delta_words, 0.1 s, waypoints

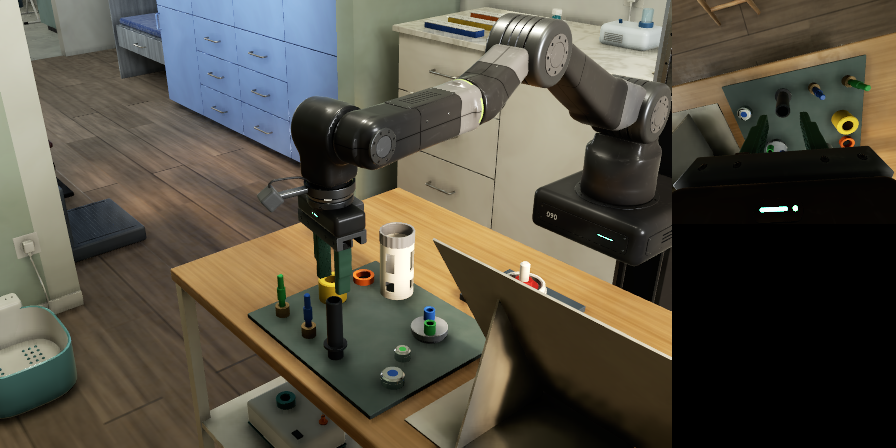R -18 535 894, 0 100 0, -50 0 86, 43. Base. Camera 680, -1 45 89, 100 3 0

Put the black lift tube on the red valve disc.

R down 8 tipaway 0 B500500500
